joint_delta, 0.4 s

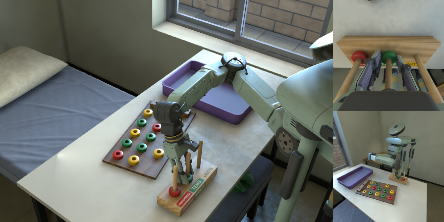R joints 4 102 -85 117 -57 89 -91, 390 323 65, -32 -14 -94, 40 -92 0, 39. Torso joints 578. Base. Camera -376 884 1065, 67 -42 -61, -51 -86 2

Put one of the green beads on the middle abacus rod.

R500500500500500500500511 B500500500
